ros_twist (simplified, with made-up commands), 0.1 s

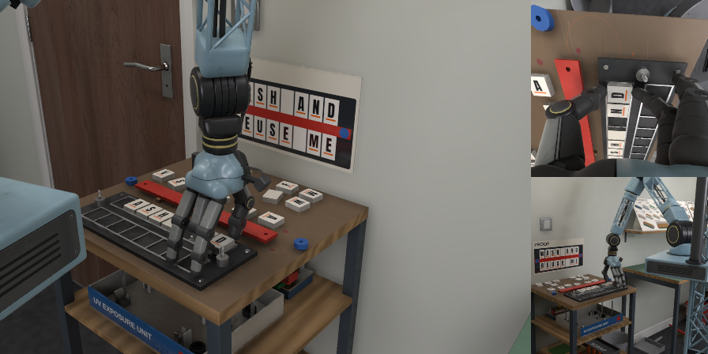R 542 -96 36, 3 1 -100, -96 28 -2, 42, tips 0 -34 176, 30 95 176, 0 32 178, -30 95 177. Base. Camera -215 -483 524, 85 34 -40, 38 -92 2

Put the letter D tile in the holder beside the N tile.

twist: {linear: {x: 0.007, y: -0.007, z: 0.080}, angular: {x: 0.00, y: 0.00, z: 0.00}}
gripper: {position: 0.049}
thumb: {thumb_x: 0.000, thumb_y: -0.013, thumb_z: 0.000}
index: {index_x: 0.000, index_y: 0.000, index_z: 0.000}
middle: {middle_x: 0.000, middle_y: 0.011, middle_z: 0.008}
ring: {ring_x: 0.000, ring_y: 0.000, ring_z: 0.000}
cmd_vel: {linear: {x: 0.000, y: 0.000}, angular: {z: 0.00}}
